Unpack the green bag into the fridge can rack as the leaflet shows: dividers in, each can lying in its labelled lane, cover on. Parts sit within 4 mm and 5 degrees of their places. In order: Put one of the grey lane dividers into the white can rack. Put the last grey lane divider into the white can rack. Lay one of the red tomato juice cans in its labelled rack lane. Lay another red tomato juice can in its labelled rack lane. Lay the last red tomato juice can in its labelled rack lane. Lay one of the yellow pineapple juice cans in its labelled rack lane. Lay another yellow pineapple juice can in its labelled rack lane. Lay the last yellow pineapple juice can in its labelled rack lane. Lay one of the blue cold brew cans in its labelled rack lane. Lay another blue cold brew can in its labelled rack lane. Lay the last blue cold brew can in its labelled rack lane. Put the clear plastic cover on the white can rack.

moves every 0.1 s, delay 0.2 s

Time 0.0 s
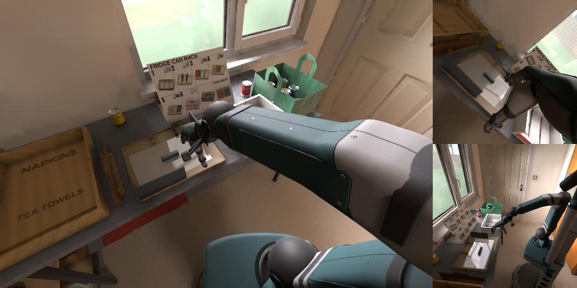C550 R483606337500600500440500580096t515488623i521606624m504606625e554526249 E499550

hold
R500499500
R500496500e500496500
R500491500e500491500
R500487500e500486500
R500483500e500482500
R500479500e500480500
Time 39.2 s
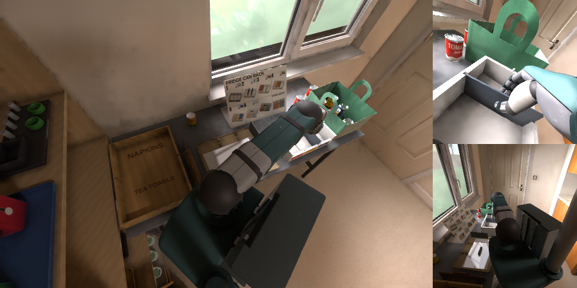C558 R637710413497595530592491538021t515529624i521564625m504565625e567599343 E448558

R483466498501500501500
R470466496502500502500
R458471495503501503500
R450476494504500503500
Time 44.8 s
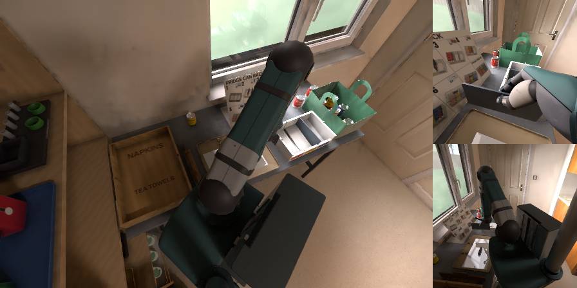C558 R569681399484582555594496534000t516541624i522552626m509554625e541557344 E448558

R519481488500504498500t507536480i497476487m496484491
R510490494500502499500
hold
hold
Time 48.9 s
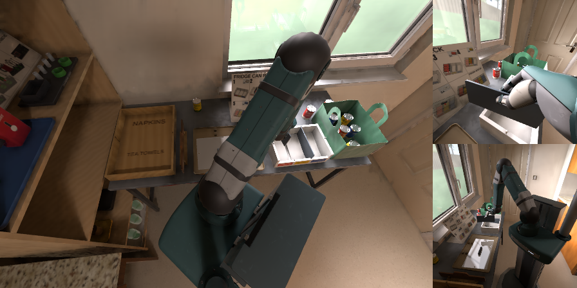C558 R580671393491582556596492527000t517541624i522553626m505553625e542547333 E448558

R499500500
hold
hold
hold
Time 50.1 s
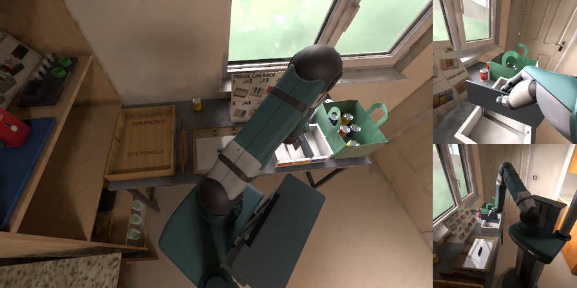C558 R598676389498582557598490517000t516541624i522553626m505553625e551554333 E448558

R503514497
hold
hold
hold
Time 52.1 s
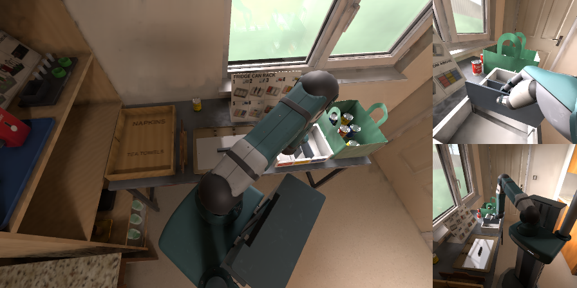C558 R604696388501581558599489513000t515541624i521553626m503553625e561572339 E448558

R500518499
R500520499
R500521499
R500519500
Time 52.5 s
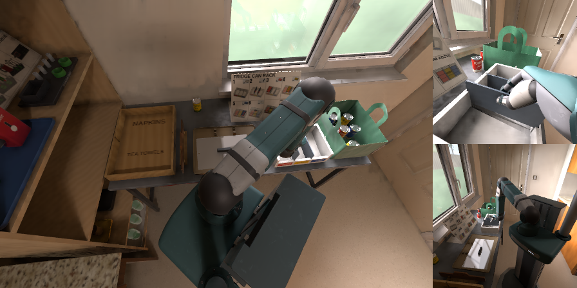C558 R604702389501581558599489513000t515541624i521553626m502553625e563578340 E448558

R500512500
hold
hold
R499499499
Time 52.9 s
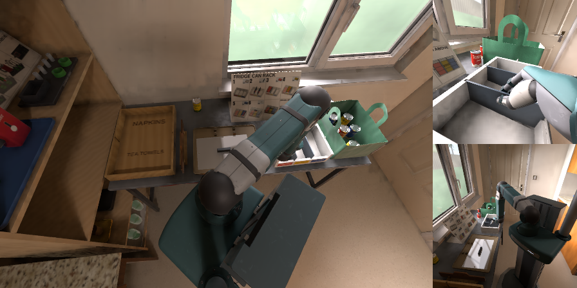C558 R604710388501581558599489513000t515541624i521553626m502553625e565585342 E448558

Rt503527487i498480490m502491495
Rt501510497i499493498m501497499
Rt500499500i500501500m500501500
Rt500497500i500503500m499503500
Rt500495499i500505499m499505499
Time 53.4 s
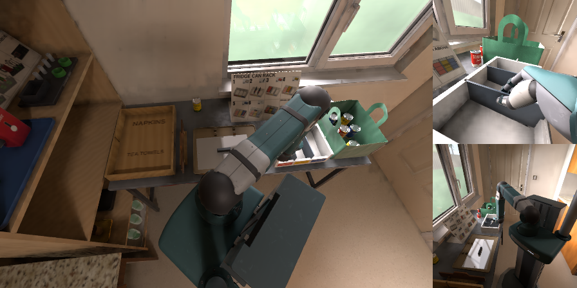C558 R603710388501581558599489513000t515540624i521554626m502554625e565585342 E448558

Rt500489500i500512500m500511500
R500500500t500491500i500510500m501509500
Rt500494500i500505500m502506500
Rt500499500m502501500
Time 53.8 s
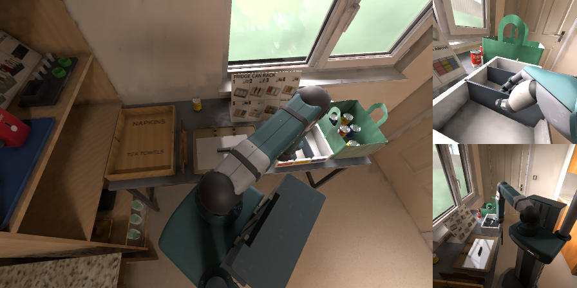C558 R603710388501581558599489513015t515532624i521562626m502561625e565585342 E448558

hold
R500498500t500495500i500504500m501505500
R500488500
R499476501499499500500t500495500i500505500m500505500
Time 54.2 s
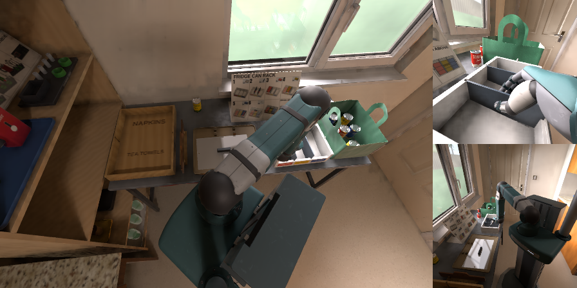C558 R603710388501581558599489513021t515529624i521565625m504565625e565585342 E448558

R495464509495495499500t500485500i500515500m500514500
R490458518490490499500t500480500i500521500m500520500
R484460529486484498500
R479465537483480498500
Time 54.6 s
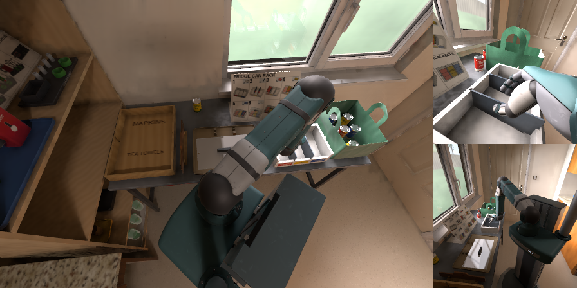C558 R602698391499584554598489519043t515518624i521576626m504576625e562576341 E448558

R475471543483478498500m500503500
R473476547483477498500
R472480549483477499500
R471482549484477499500
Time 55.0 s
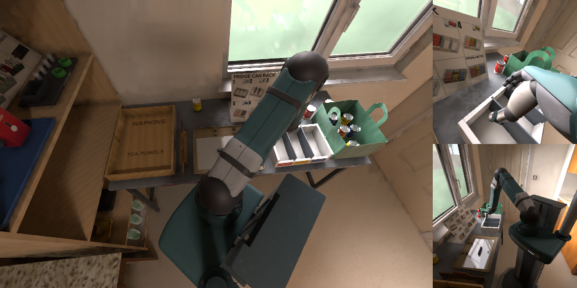C558 R593685405490595531587494548070t515505624i521589625m504589625e550560341 E448558

R470482550484477499500
R470483549484477499500
R471484548485478499500
R473486544486479500500
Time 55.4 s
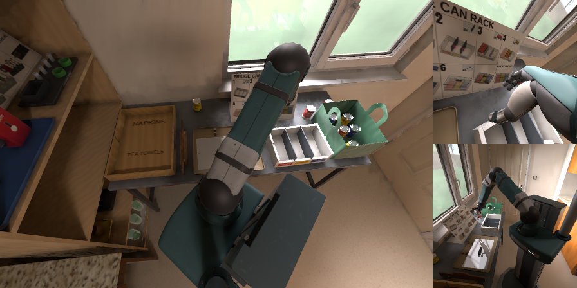C558 R580677425486599502565508575070t515504624i521590625m504589625e541559346 E448558

R479489534489483500500
R485492523493489500500
R491496512497495500500
R496499504499498500500
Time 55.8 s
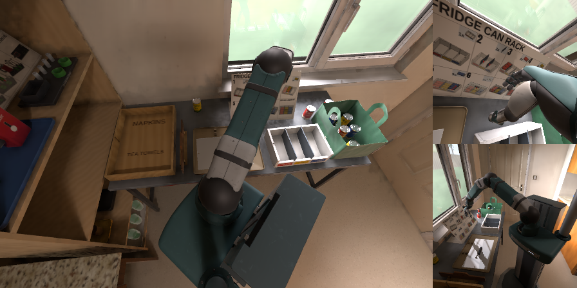C558 R571671440490597480542523588070t515504624i521590625m504589625e536567354 E448558

hold
hold
hold
R500499500
hold
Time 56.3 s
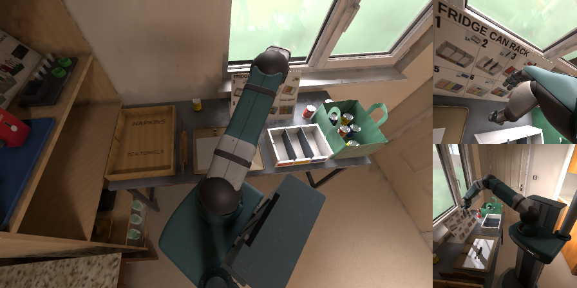C558 R569671442490597478539524589070t515504624i521590625m504589625e535569357 E448558

R500500501
hold
hold
hold
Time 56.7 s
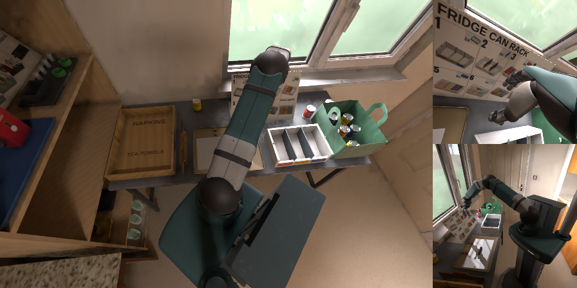C558 R569671443490597478539524589070t515504624i521590625m504589625e535569357 E448558

B500500503
B500500510
B500500520
R499499500 B500500532
B500500542
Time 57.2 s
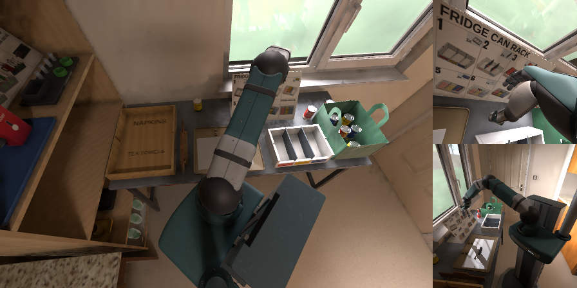C558 R569671443490597478539524589070t515504624i521590625m504589625e535570357 E448558

R499500500 B499500551
R499500500 B499500559
B499500567
R499500500 B500500573
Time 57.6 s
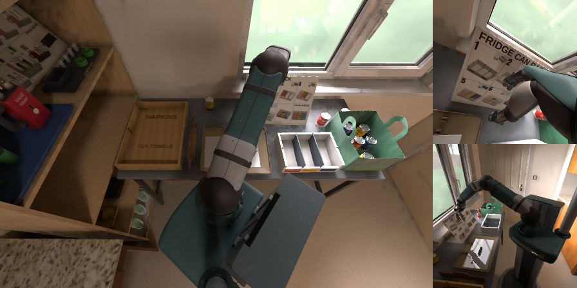C558 R569671443490597478539524589070t515504624i521590625m504589625e535569357 E448558

B499500577
R499500500 B499500579
B499500580
B499500579
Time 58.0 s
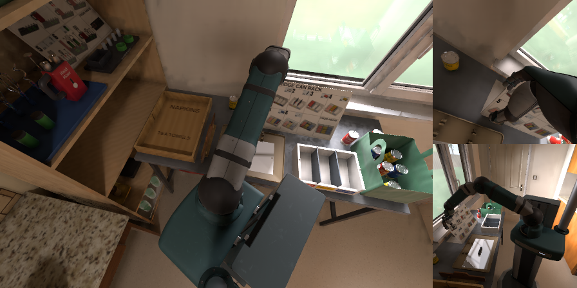C558 R568671443490597478539524589070t515504624i521590625m504589625e535569357 E448558

B499500577
B499500574
B499501569
B499501562
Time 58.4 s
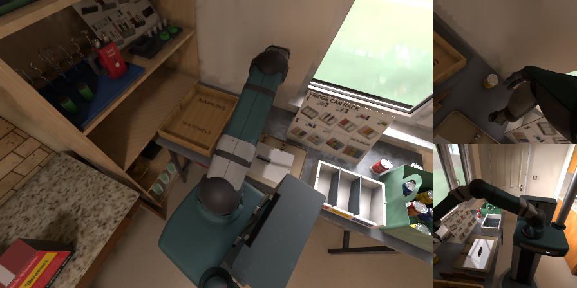C558 R568671443490597478539524589070t515504624i521590625m504589625e535569357 E448558

R500500500 B499501555
R501500500 B498501546
B498501536
B499501526
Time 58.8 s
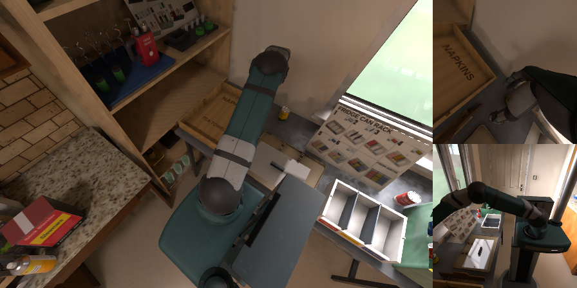C558 R568671443490597478539524589070t515504624i521590625m504589625e535569357 E448558

R500500500 B500501516
R501500500 B499501505
B495501498
B488501496
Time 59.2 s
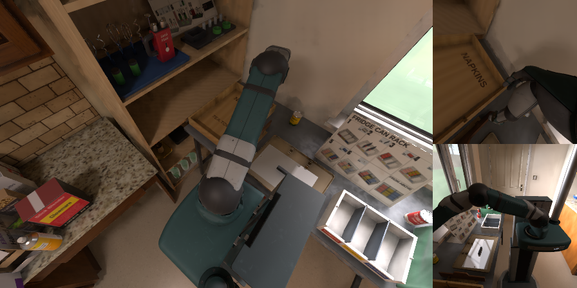C558 R569671443490597478539524589070t515504624i521590625m504589625e535570357 E448558

B481501497
R500499499 B475501500
B470500501
B463500500
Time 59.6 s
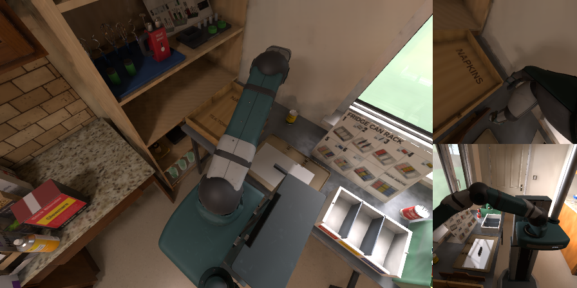C558 R569671442490597478539524589070t515504624i521590625m504589625e535570356 E448558

B457500497
B452500495
B448500494
B443499492
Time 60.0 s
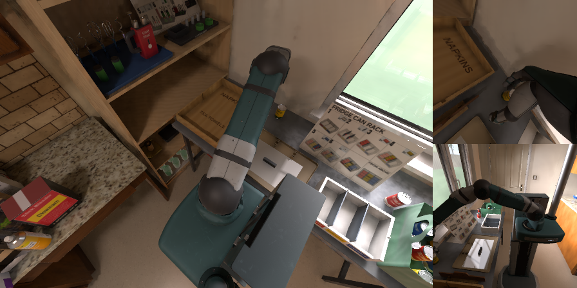C558 R569671442490597478539524589070t515504624i521590625m504589625e535570356 E448558

B439499490
B435499486
B432500484
B430500482
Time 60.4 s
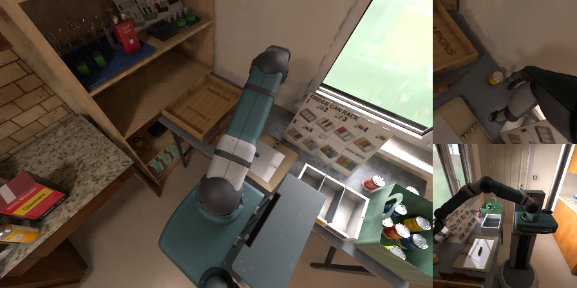C558 R569671443490597478539524589070t515504624i521590625m504589625e535570356 E448558

B428500481
B427500480
R501500499 B426500479
B426500478
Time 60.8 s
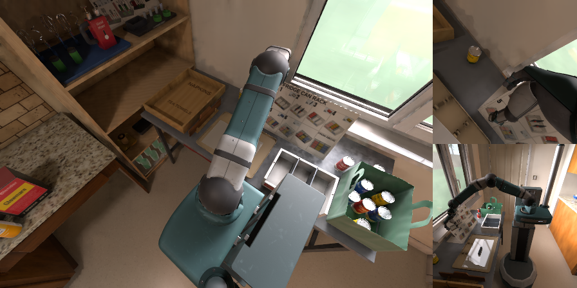C558 R569671443490597478539524589070t515504624i521590625m504589625e535570356 E448558

B427500478
B429500478
B430501478
B433501479
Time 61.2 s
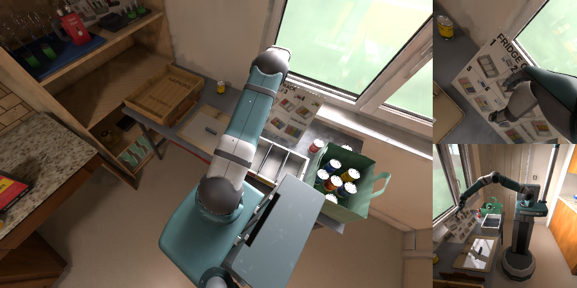C558 R569671443490597478539524589070t515504624i521590625m504589625e535570357 E448558

B436500481
R498500501 B439500483
B443500482
B448500483
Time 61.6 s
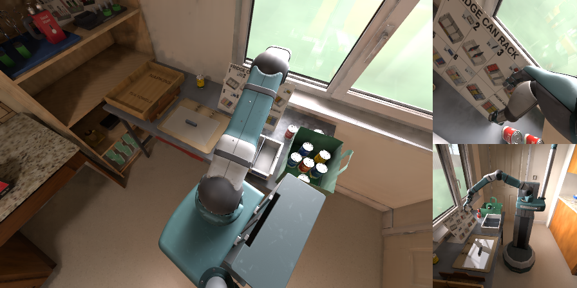C558 R569671443490597478539524589070t515504624i521590625m504589625e534570357 E448558

B453500485
B459500487
B464500489
B470500491
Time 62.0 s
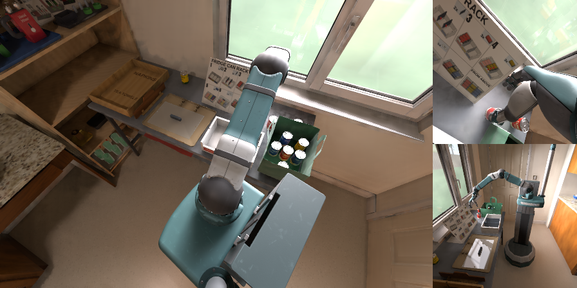C558 R569671443490597478539524589070t515504624i521590625m504589625e534570357 E448558

B477500493
B483500495
B490500497
hold
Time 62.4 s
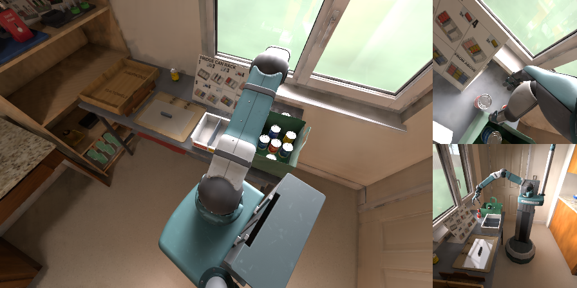C558 R569671443490597478539524589070t515504624i521590625m504589625e534570357 E448558

hold
hold
hold
R501499499
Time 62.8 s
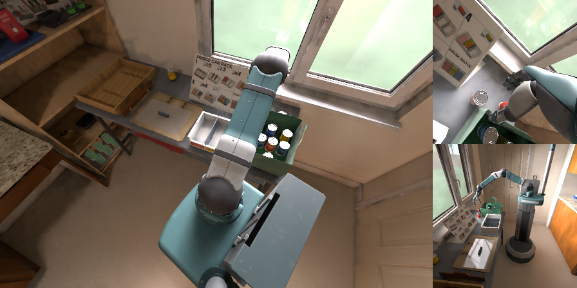C558 R569671443490597478539524589070t515504624i521590625m504589625e535570357 E448558

hold
hold
hold
hold
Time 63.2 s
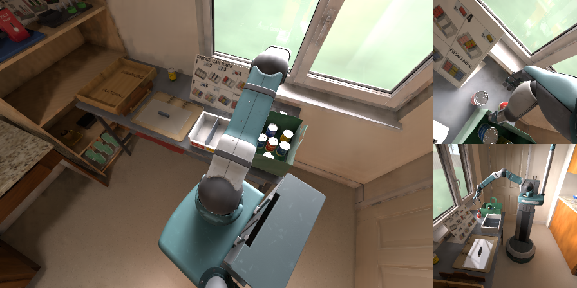C558 R569671443490597478539524589070t515504624i521590625m504589625e535569357 E448558

R493505505500499500500
R486513510500497500500
R486527510
R491539506500498500500
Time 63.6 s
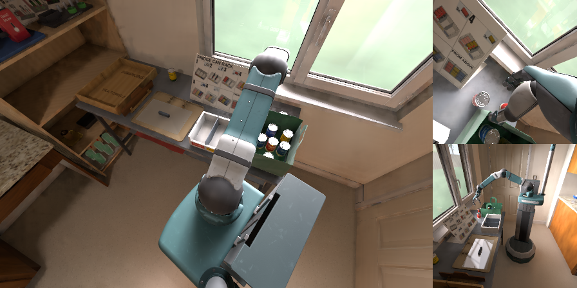C558 R567672444490597478538524589070t515504624i521590625m504589625e534570357 E448558

R497545502
R501546500
R504538498501501500500
R506527497501502500500
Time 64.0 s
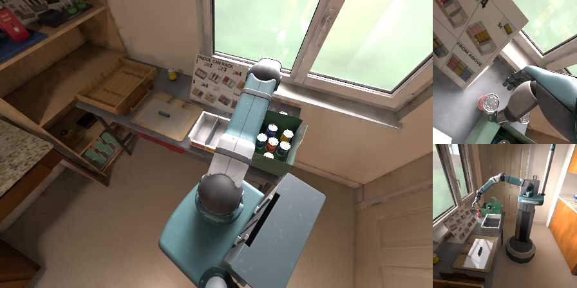C558 R564689446491597477536525590070t515504624i521590625m504589625e534580362 E448558

R504514497
hold
hold
hold
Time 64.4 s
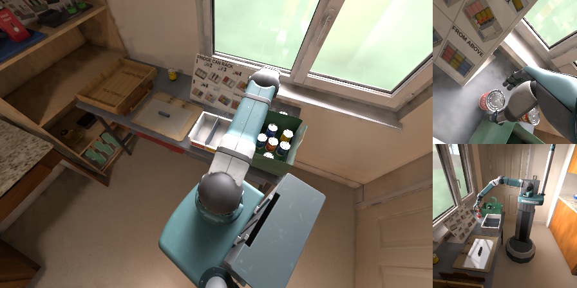C558 R566699445490597478538524589070t515504624i521590625m504589625e536589364 E448558

R500507499t500501500i500499500m500499500
R500515499t500502500i500501500m500499500
R500521499t500508500i500496500m500498500
R500522500t500506500i500496500m500495500
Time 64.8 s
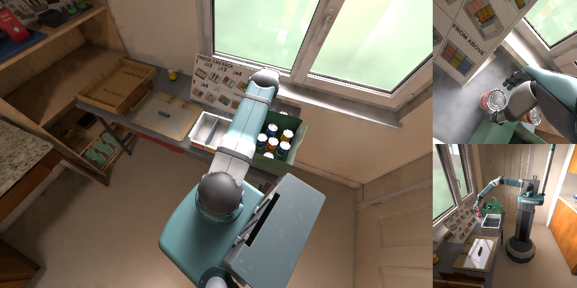C558 R566701445491597478538524589070t515505624i521589625m504589625e536589364 E448558

R500521499t500512500i500488500m500488500
R500517499t500511500i500488500m500488500
R500510500i500488500m500489500
Ri500497499m500499499
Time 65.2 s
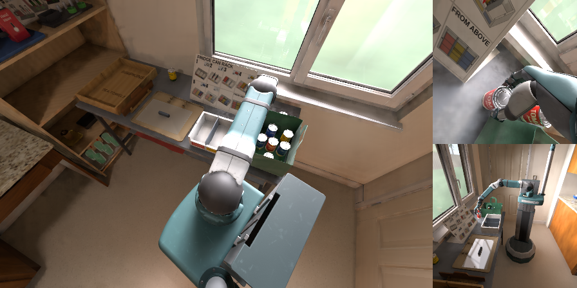C558 R566710445491597478538524589053t515513624i521582626m504581625e536597365 E448558

Rt502524495i499490498m500496498
Rt503538489i499481495m500492497
R499500499t504539489i499479496m500490498
R500492499t503539488i499474494m501485497
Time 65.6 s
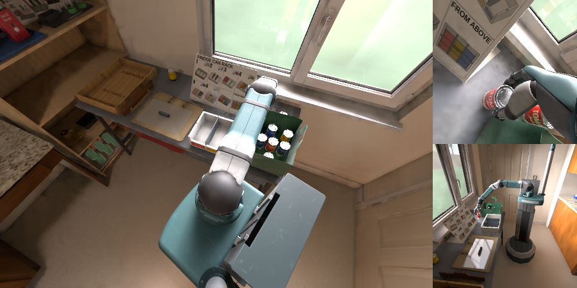C558 R566711445491597478538524590049t515515624i521579625m504579624e537599365 E448558

R500480500
R500463500
R500451500
R500446500
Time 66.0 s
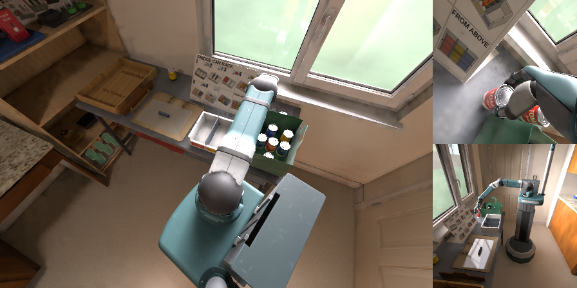C558 R566706444491597478538524589048t515517624i521579625m504579625e536595364 E448558

R500445500
R500444500
R499444500
R496450499499499500500
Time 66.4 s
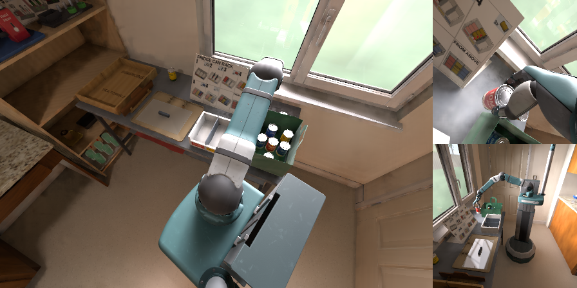C558 R566683445491597478538524590048t515517624i521579625m504579625e535579361 E448558

R489458499499498500500
R473474498500495500500
R458491497500493500500
R449502496500492500500
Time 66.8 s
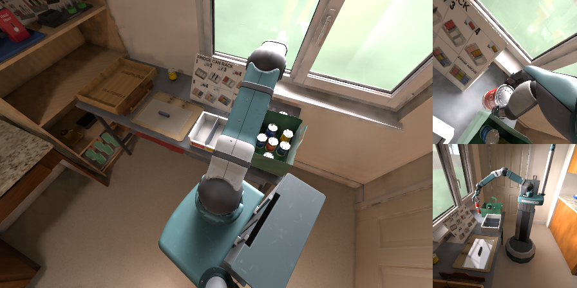C558 R562663444491597478536524590048t515517624i521579625m504579625e532566356 E448558

R447507496500492500500
R446509496500491500500
R445510496499491500500
R445510496499492501500
